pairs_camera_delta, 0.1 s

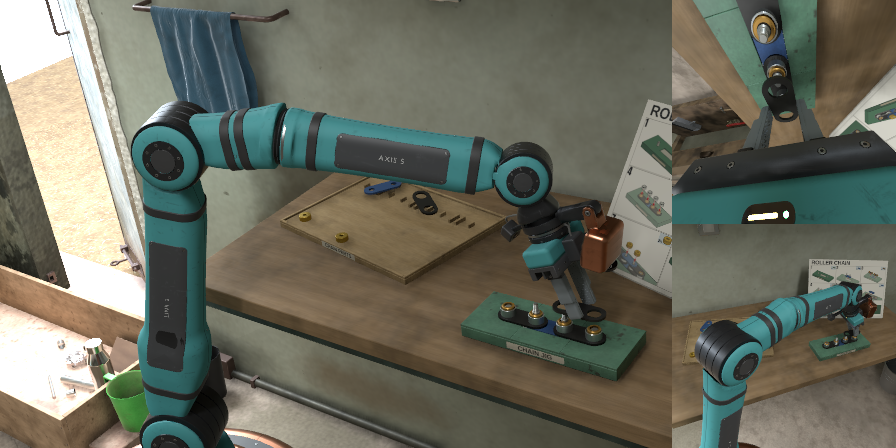R 375 122 1514, 43 88 20, 61 -45 66, 35. Camera 1809, -14 -87 -46

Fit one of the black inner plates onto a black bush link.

position x=+0 y=+2 z=+2 rotation rx=+0.1 ry=+0.4 rz=+0.3 grip=-10
